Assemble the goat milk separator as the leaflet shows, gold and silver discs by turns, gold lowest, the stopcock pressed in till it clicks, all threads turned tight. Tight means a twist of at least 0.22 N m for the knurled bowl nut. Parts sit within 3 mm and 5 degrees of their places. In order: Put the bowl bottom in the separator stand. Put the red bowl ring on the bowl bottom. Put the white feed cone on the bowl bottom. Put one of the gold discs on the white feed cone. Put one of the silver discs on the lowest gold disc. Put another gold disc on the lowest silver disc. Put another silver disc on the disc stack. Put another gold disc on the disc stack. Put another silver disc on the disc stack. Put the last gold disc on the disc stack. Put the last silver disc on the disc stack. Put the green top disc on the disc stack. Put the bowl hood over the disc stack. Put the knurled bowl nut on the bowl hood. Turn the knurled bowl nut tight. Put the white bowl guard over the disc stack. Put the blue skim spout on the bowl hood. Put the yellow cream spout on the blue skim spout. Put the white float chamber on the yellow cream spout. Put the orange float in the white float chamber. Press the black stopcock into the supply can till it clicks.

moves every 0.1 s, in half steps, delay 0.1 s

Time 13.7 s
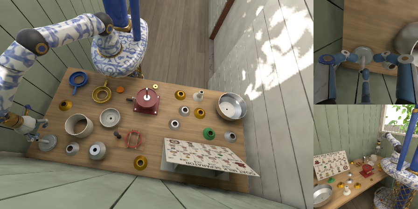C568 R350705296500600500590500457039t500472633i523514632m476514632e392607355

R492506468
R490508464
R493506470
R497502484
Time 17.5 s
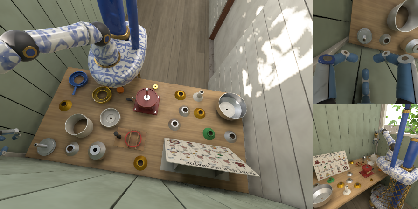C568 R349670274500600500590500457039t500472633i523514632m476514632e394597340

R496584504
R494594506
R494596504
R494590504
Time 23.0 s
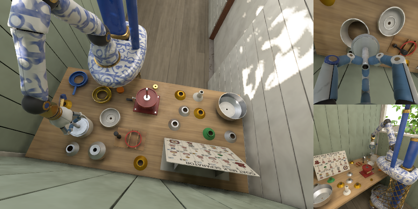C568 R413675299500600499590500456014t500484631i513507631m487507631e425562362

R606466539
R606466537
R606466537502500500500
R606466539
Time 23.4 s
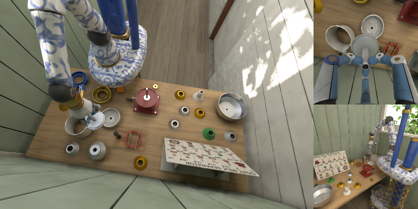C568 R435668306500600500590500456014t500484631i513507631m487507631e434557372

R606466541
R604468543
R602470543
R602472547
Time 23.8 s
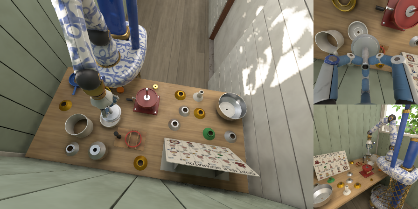C568 R457661315500600500590500456014t500484631i513507631m487507631e439554381

R603472551
R599476555
R597480559
R591484568
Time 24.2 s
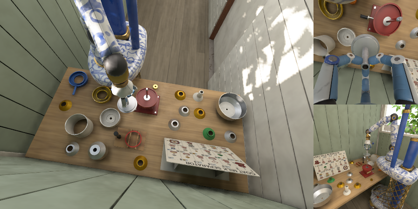C568 R478657326500600500590500456014t500484631i513507631m487507631e442553387

R586488578
R580494582
R572498579
R555504561
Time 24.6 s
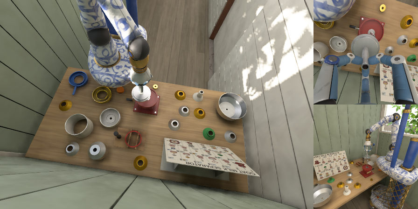C568 R494656343500600500590500456014t500484631i513507631m487507631e444552392

R536506542
R519504521i484493488
hold
R500498500500500500500
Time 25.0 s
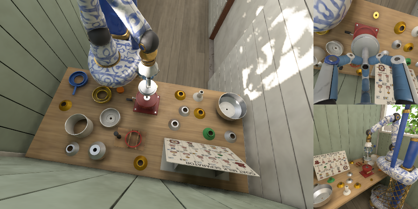C568 R499657348500600500590500456014t500484631i513507631m487507631e445553392

hold
R500498500
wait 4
R500500500
hold
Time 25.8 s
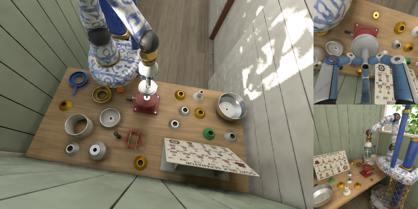C568 R499657348500600500590500456014t500484631i513507631m487507631e445553392

hold
hold
R496506502
R492514502
R494520502
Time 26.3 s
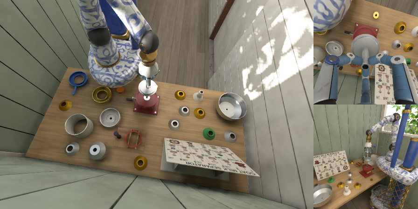C568 R499658348500600500590500456014t500484631i513507631m487507631e445553392

R498518500
R500512500
hold
hold
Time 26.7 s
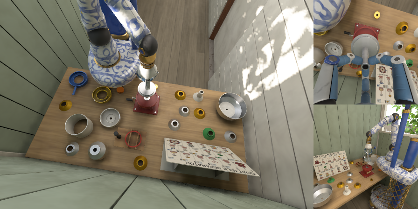C568 R498662348500600500590500456014t500484631i513507631m487507631e446553390

hold
R500512500i484494488m516493487
R500530498
R500548498
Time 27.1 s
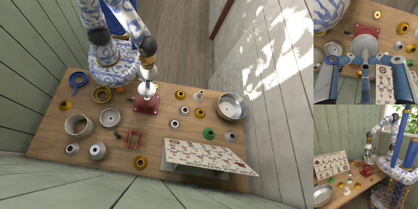C568 R498665348500600500590500456014t500484631i513507631m487507631e447553388

R500556498
R500560500
R502562498
R502564498
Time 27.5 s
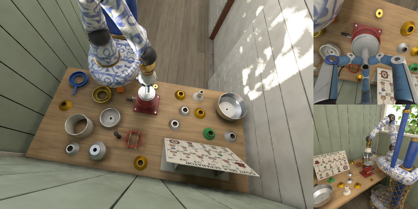C568 R498678348500600500590500456014t500484631i513507631m488507631e451556379

R502560498e534520462
R502548498
R502534498
R502518498
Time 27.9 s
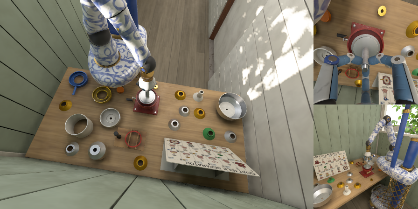C568 R498689348500600500590500456014t500484631i513507631m488507630e457560372

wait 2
R502504498t500508495i487495491m512494491
Rt500503498i495498497m505498497
Rt500499500i500500501m500500501
Rt500499500i501501500m499501500
Rt500498500i502502500m498502500
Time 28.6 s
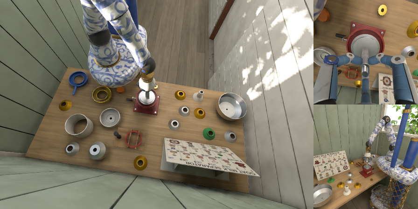C568 R498689348500600500590500456016t500482630i513507631m487507630e458560372

Rt500498500i502502500m498502500
Rt500494501i506504500m494503500
Rt500487502i511506501m489506501
Rt500484506i515508506m485509507
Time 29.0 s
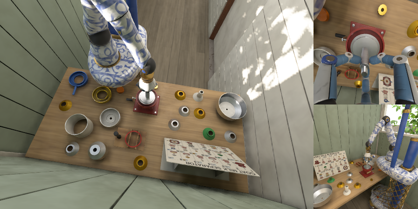C568 R498689348500600500590500456025t500478631i517510631m483510630e458560371

Rt500485511i516509512m484509512
Rt500485513i514508512m486508513
Rt500484509i516509509m483510509
Rt500481505i516510505m483510505
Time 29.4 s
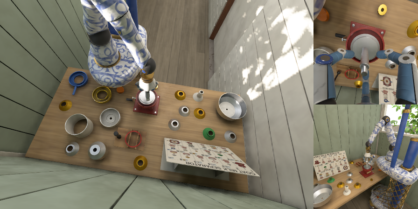C568 R498689348500600500590500456067t500457644i536521643m465520643e458560371

Rt500481501i517510502m482510502
Rt500481500i517510501m483510501
Rt500485500i517509500m484510500
Rt500490500i512507500m488507500
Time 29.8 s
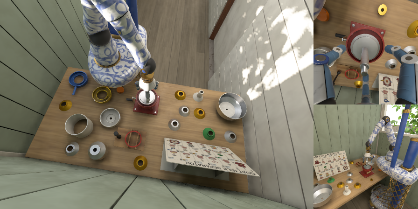C568 R498689348500600500590500456115t500434647i556532647m444532647e458560371

Rt500493500
hold
hold
hold
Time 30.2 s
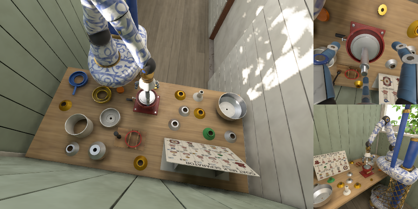C568 R498689348500600500590500456135t500425647i565538647m434538647e458560371

hold
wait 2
R500496500
R500480500
R500462500
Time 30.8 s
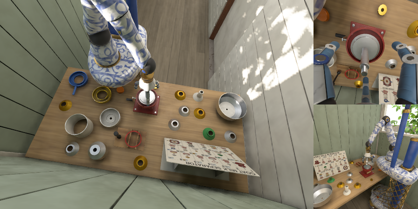C568 R498689348500600500590500456135t500424647i565538647m434538647e457559372

R500442500
R500430500
R500436500
R500450500
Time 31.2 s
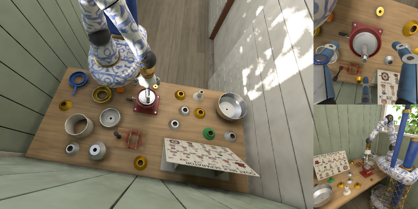C568 R498676348500600500590500456135t500424647i565538647m434538647e451555381

R500472500
R500490500
hold
hold
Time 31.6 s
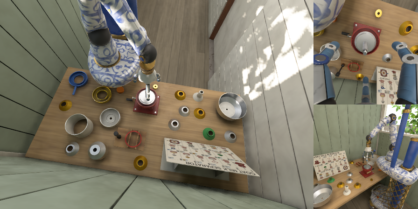C568 R498671348500600500590500456135t500424647i565538647m434538647e449554384

hold
B496502500
B488505500
B480509500
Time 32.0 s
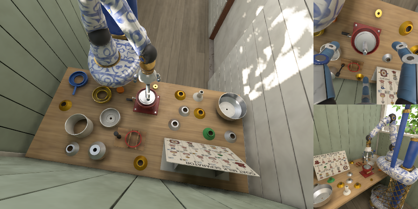C568 R499671349500600500590500456135t500424647i565538647m434538647e451554386

B472513500
B466516499
B461517499
B458519500
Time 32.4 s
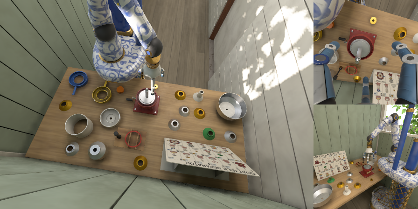C568 R507671360500600500590500456135t500424647i565538647m434538647e459554398

B457520500
B457520500
B459518500
B463517499
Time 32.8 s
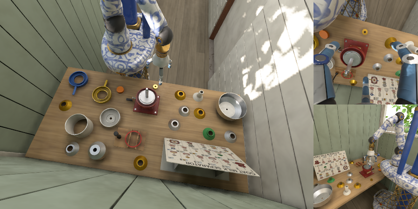C568 R518671377500600500590500456135t500424647i565538647m434538647e470554414

B469514499
B475511500
B483507500
B492504500
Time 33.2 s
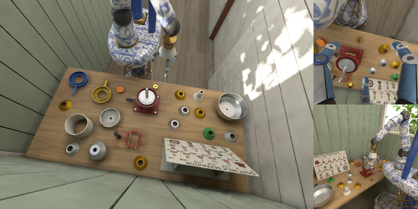C568 R525671388500600500590500456135t500424647i565538647m434538647e477554424

hold
R498500498
hold
hold
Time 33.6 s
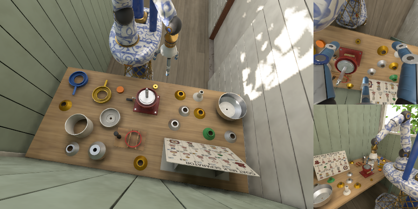C568 R526671389500600500590500456135t500424647i565538647m434538647e477554425

hold
R487508479500504500500
R474516455500508500500
R463524432500512498500
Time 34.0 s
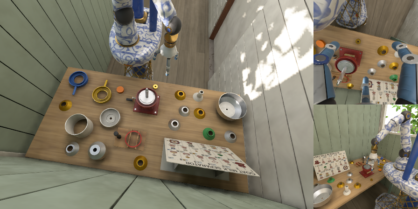C568 R524672386500600500589500454135t500424647i565538647m434538647e477555422

R456528416498514498500
R450530410498516498500
R449532408498516498500
R447532408498516498500
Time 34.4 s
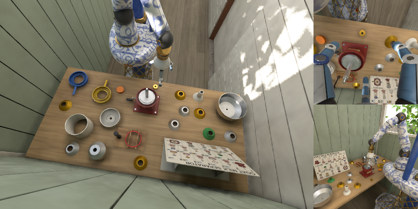C568 R515678369501600500584499445135t500424647i565538647m434538647e476559410

R447532408498514500500
R449532408496516500500
R449532408496516498500
R450532410496516498500
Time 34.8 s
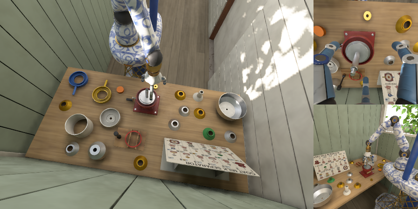C568 R504685349502600499577498436135t500424647i565538647m434538647e474565397

R449530408498516498500
R449530408498516500500
R449532408496516500500
R449532408496516498500
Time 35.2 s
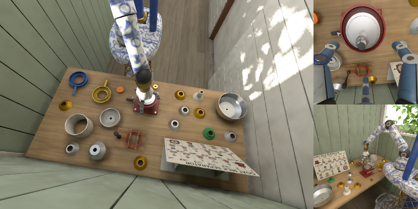C568 R493692330503600498569497428135t500424647i565538647m434538647e470575385

R449532408496516498500
R449532408496516498500
R452536410496516500500
R454544414496516500500
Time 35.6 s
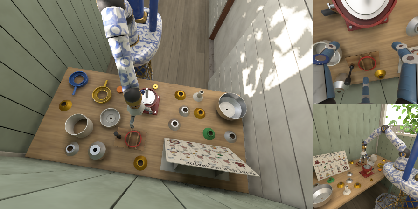C568 R482699311503600497560495420135t500424647i565538647m434538647e466587374

R456554420496514498500
R465568436496514498500
R476576451496512500500
R487566471496508500500
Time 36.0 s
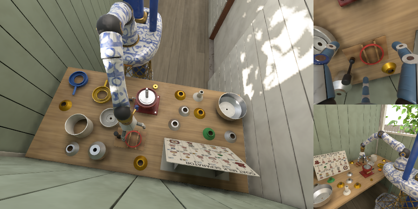C568 R474711296504600495552494415135t500424647i565538647m434538647e463605364

R495548486
R500526496
hold
hold
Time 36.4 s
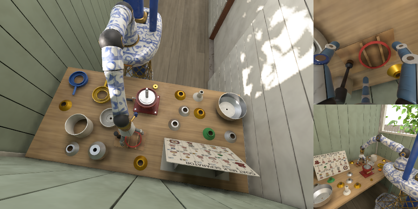C568 R472720293503600494550493414135t500424647i565538647m434538647e463610362

hold
hold
R502516504
R502534506
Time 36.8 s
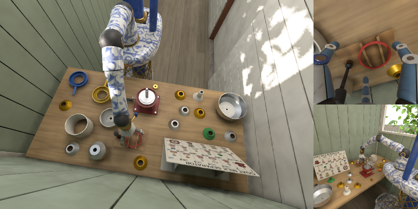C568 R472720293503600494550493414135t500424647i565538647m434538647e463610362

R502540506
R502534502
R500520500
hold
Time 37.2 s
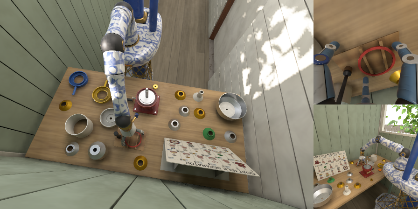C568 R473728294503600494550493414135t500424647i565538647m434538647e463615361

R500500500
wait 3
Rt500506500i496497500m505497500
Ri491495500m509495500
Ri496498500m505497500
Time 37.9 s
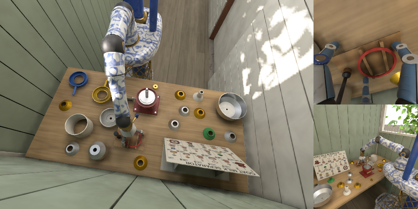C568 R473728294503600494550493414129t500427647i563536647m437536647e463615361

Ri497498500m504498500
Rt500501500i501500500m499500500
Rt500502500
Rt500503500
Rt500501500i497499500m503499500
Rt500504500i492496501m509495501
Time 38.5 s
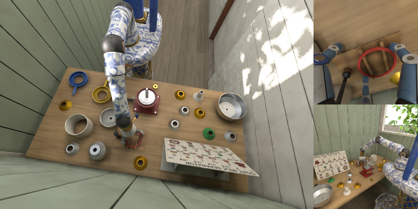C568 R473728294503600494550493414120t500433647i559534647m441534647e463615361

Rt500502500i497499500m503499500
Rt500502500i497499501m503499501
Rt500504500i492496501m508497501
Rt500507501i487494502m512494502
Ri488494501m512494501
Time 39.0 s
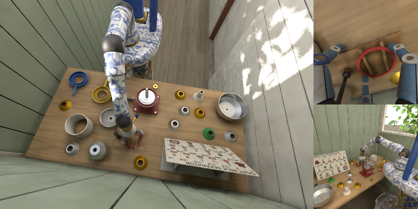C568 R473728294503600494550493414112t500438647i558531647m443531647e463615361

Ri489496501m511496501
Rt500494499i499503499m501504499
Ri499505499
Rm501505499
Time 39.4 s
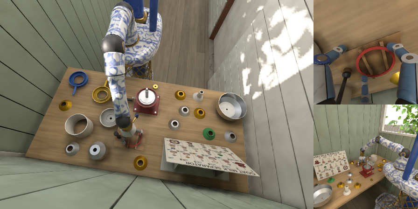C568 R473728294503600494550493414115t500437647i558532647m442532647e463615361

Ri498503499
Ri497501500m502502500
Rm503501500
Ri497499501
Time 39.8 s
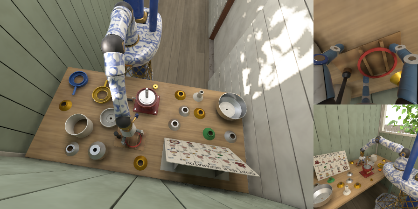C568 R473728294503600494550493414118t500435647i558535646m442535646e463615361

R500484500m503499501
R500464502i496498501m504498501
R503436514
R509416528498500498500i496498501m504498501
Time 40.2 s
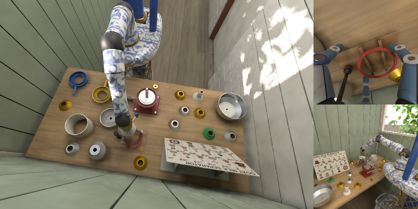C568 R473721295503600493550493414117t500435647i558534646m442534646e463609363

R516408547m504498501
R519410563496500496500i495498501m505498501
R522414573496500496500
R522416577496500496500m505498501
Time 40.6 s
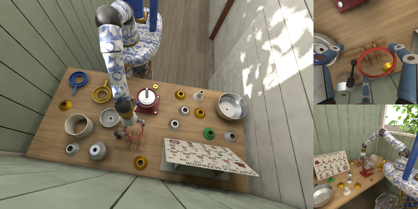C568 R477702307506599489550488414116t500435647i558533646m442533647e463587374

R524416577498500496500
R524416575498500496500i494498501
R526420577498500498500m506498500
R526424583496500498500
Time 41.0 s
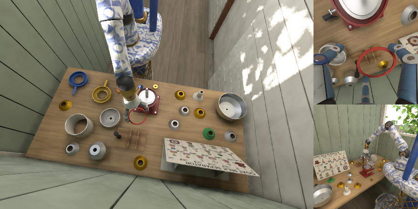C568 R482685322508599485549483414116t500435647i558533647m442532647e464569391

R528438591496500496500m506499500
R531456599498500496500
R533478604498500496500
R535498606498500496500i493499501m506500501
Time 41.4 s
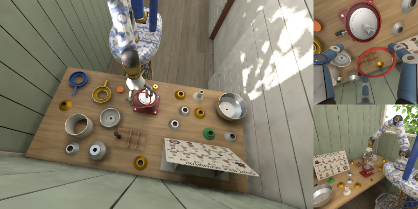C568 R489675342510598481549479415116t500435647i558532647m442532646e466558411

R526534587
R517570557500498500500i493499500
R509596528m507500501
R504602510i493499500
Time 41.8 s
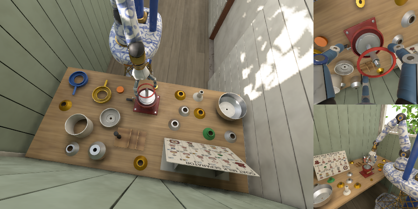C568 R493688355511597480549477416116t500435647i557532646m442533646e469559409

R502586504
R500560502i493500501m508499501
R500532500
R498512500
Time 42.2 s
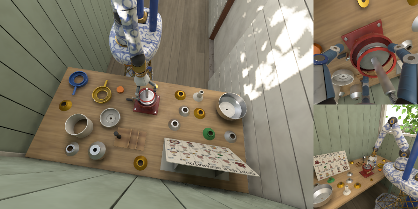C568 R493701356511597481549478416116t500435647i557533646m442533646e473565397

Ri492499501
hold
Rm509498501
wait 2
R502506500
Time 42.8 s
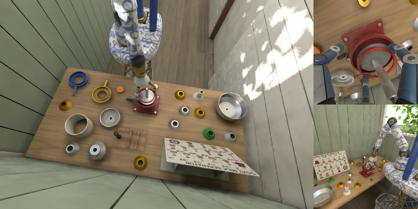C568 R493702356511597480549478416116t500435647i557533646m443533646e473566397

R502512500i491499502
R502516500
R500516500
R500516500i491498501m509498501
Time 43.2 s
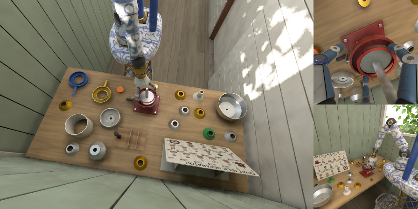C568 R493705356511597480549478416116t500435647i557533647m443533646e474567394

R500514500
R500508500
Rm510498502
hold
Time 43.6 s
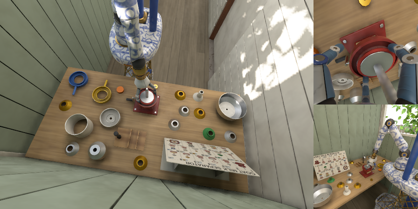C568 R493706356511597480549477416116t500435647i557533647m443533647e475569393

Ri490498501
Ri490497500m510498501
hold
hold
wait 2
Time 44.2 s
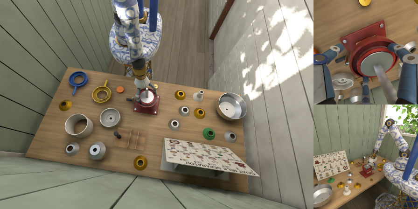C568 R493706356511597480549477416115t500435647i558532646m443533647e475569393

Rt500494500i495502502m504501501
Rt500493500i497503502m502502501
Ri498503502m501503501
Ri499502502m500503501
R502502498i500502501m499503501
Ri501502500m498502500
